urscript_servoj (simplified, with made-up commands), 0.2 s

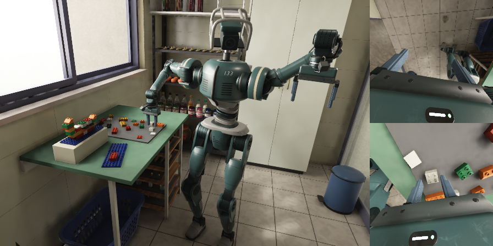R joints 88 127 -126 132 -116 62 0, 135 -450 56, 0 1 -100, 18 -98 -1, 44. L joints 10 128 -1 94 128 -97 2, 332 479 451, 0 0 -100, 0 -100 0, 110. Torso joints 464. Base. Camera 1275 559 679, -78 -51 -37, -56 83 4
right: servoj([1.5399, 2.2165, -2.2051, 2.3035, -2.0208, 1.0862, 0.0072])
right: rq_move(153)
left: servoj([0.1783, 2.2348, -0.0235, 1.6325, 2.2385, -1.6927, 0.0339])
left: rq_move(0)
set_torso([0.464])
set_base([0.000, 0.000, 0.0000])

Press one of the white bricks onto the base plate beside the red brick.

right: servoj([1.5456, 2.2049, -2.2327, 2.2877, -2.0355, 1.0660, 0.0214])
